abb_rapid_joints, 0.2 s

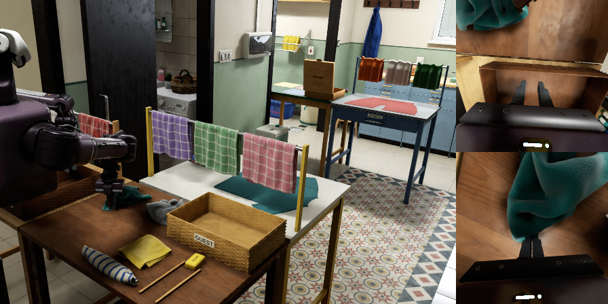R joints 73 -13 -98 50 -75 -10 116, 468 111 15, 0 0 -100, 60 -80 0, 2. L joints 107 66 -115 115 -79 2 48, 414 306 154, 0 0 -100, -100 -1 0, 24. Torso joints 761. Base. Camera -465 -1200 839, 75 57 -34, 61 -79 3
T_ROB_R: MoveAbsJ [72.6,-12.7,-98.5,50.2,-75.4,-10.2,116.3], vmax, fine, tool0;
T_ROB_R: g_MoveTo 2.3;
T_ROB_L: MoveAbsJ [107.5,66.4,-115.4,115.3,-78.7,2.0,47.8], vmax, fine, tool0;
T_ROB_L: g_MoveTo 23.9;
Set_torso [761.2];
Set_base [0.0,0.0,0.0];

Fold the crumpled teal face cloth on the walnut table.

T_ROB_R: MoveAbsJ [72.6,-12.7,-98.5,50.2,-75.5,-10.2,116.3], vmax, fine, tool0;
T_ROB_R: g_MoveTo 0.0;
T_ROB_L: MoveAbsJ [107.5,66.4,-115.4,115.2,-78.7,2.0,47.8], vmax, fine, tool0;
Set_base [-0.2,0.0,0.0];
